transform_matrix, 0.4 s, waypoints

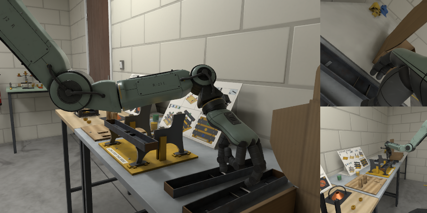R 691 -245 58, -1 -1 -100, 25 -97 0, 64, tips 20 15 149, 31 97 150, 8 97 150, -13 48 80. Base. Camera 292 -689 329, 37 91 -18, 93 -38 1
matrix: 0.969 0.247 -0.014 0.691 0.247 -0.969 -0.007 -0.245 -0.015 0.003 -1.000 0.058; gripper: 0.064; thumb: 0.020 0.015 0.149; index: 0.031 0.097 0.150; middle: 0.008 0.097 0.150; ring: -0.013 0.048 0.080
base: 0.000 0.000 0.000

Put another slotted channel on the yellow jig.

matrix: 0.981 0.196 0.007 0.698 0.196 -0.981 -0.013 -0.258 0.004 0.014 -1.000 0.044; index: 0.031 0.098 0.150; middle: 0.009 0.098 0.151; ring: -0.013 0.049 0.080
base: 0.001 0.000 0.000
